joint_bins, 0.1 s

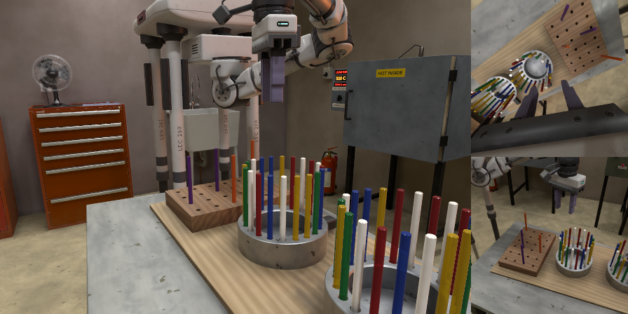R joints -30 110 75 90 69 103 42, 722 -166 265, 0 0 -100, -95 30 0, 46. Torso joints 627. Base. Camera 1190 -480 289, -86 45 -23, 46 89 -2

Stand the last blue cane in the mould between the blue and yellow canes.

127 128 127 128 127 128 128 200 128 128 128 128
